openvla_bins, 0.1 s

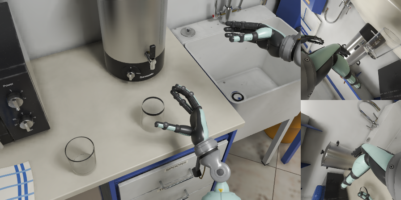R 214 -179 816, -99 -7 10, 12 -49 86, 96, tips 15 -12 123, 21 106 124, 4 106 125, -13 107 122. L 47 22 864, -88 -47 0, -41 77 -50, 96, tips 15 12 123, 21 -106 124, 4 -106 125, -13 -107 122. Camera 822, 1 -65 -76

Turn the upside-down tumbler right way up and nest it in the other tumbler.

128 128 128 128 128 128 255 128 128 128 128 128 128 128 128 128 128 128 128 130 125 140 115 148 120 255 128 128 128 128 128 128 128 128 128 128 128 128
